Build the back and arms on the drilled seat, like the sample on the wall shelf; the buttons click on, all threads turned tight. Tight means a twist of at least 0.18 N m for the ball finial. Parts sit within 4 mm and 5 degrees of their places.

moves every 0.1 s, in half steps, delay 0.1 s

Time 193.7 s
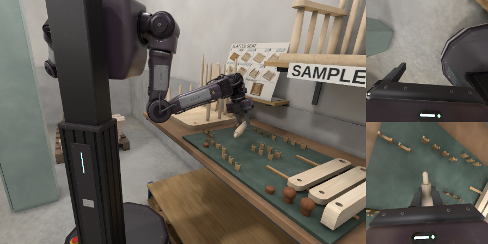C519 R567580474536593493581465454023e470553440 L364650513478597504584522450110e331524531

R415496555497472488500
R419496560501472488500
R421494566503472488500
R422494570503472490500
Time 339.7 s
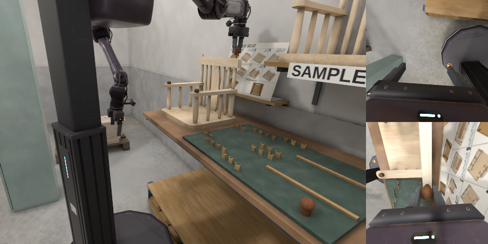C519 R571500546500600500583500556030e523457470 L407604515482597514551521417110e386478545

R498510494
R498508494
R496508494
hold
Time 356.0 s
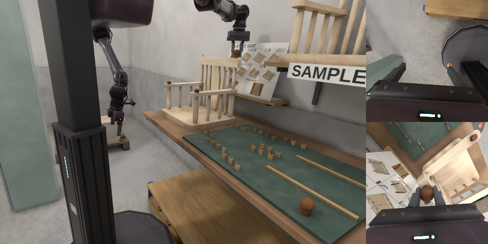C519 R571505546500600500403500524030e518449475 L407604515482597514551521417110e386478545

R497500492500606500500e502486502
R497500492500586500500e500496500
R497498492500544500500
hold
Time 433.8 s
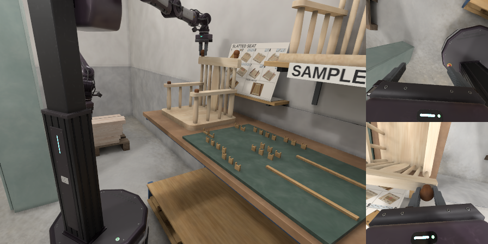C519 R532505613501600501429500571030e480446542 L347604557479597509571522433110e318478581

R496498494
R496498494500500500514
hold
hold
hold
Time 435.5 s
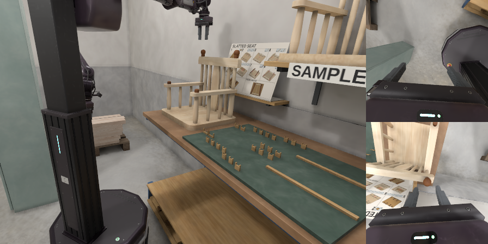C519 R530478610501600501429500571044e480434543 L347604557479597509571521433110e318478581

hold
hold
hold
hold
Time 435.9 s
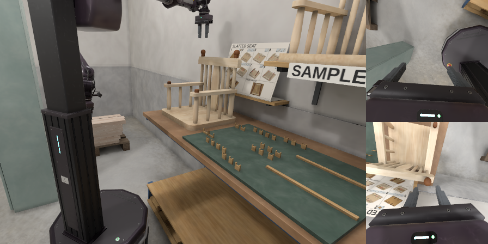C519 R530477610501600501429500571044e480434543 L347604557479597509571521433110e318478581

hold
R499500492
hold
hold
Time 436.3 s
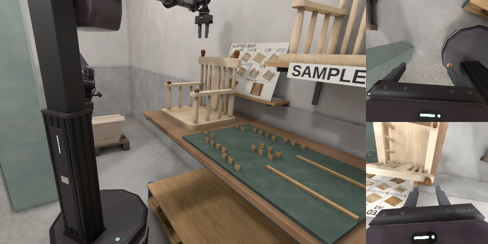C519 R530477610501600501429500571044e480434543 L347604557479597509571521433110e318478581

hold
hold
hold
hold
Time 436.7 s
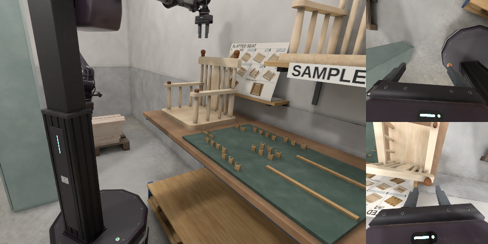C519 R530477610501600501429500571044e480434543 L347604557479597509571521433110e318478581

done
